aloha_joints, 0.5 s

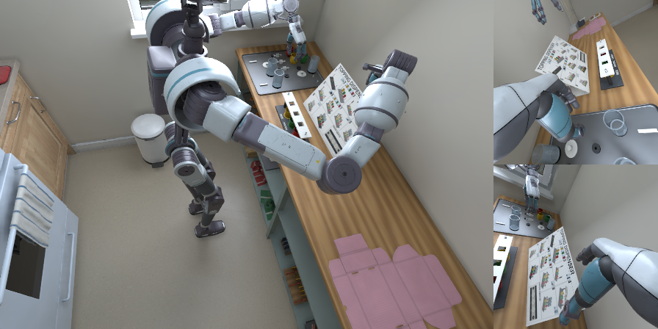R joints 79 48 -53 97 83 -77 -7, 724 -194 1230, 1 -1 -100, 64 77 0, 119, tips 21 -14 152, 30 130 154, 6 130 155. L joints 49 51 -27 90 89 -86 -51, 665 354 1054, -1 0 -100, -29 96 0, 38, tips 22 -28 153, 29 -86 155, 6 -87 154. Torso joints 562. Base. Camera -134 -870 2012, 24 51 -83, 94 -34 7
[0.854, 0.884, -0.469, 1.575, 1.561, -1.502, -0.893, 0.32, 0.022, -0.028, 0.153, 0.029, -0.086, 0.155, 0.006, -0.087, 0.154, 1.387, 0.833, -0.927, 1.691, 1.457, -1.338, -0.131, 1.00, 0.021, -0.014, 0.152, 0.030, 0.130, 0.154, 0.006, 0.130, 0.155, 0.562, 0.000, 0.000, 0.000]

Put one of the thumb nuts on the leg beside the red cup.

[0.733, 0.867, -0.457, 1.442, 1.493, -1.343, -0.981, 0.32, 0.022, -0.028, 0.153, 0.029, -0.087, 0.155, 0.006, -0.087, 0.155, 1.387, 0.833, -0.927, 1.690, 1.457, -1.339, -0.131, 1.00, 0.021, -0.014, 0.152, 0.030, 0.130, 0.154, 0.006, 0.130, 0.155, 0.561, 0.000, 0.000, 0.000]
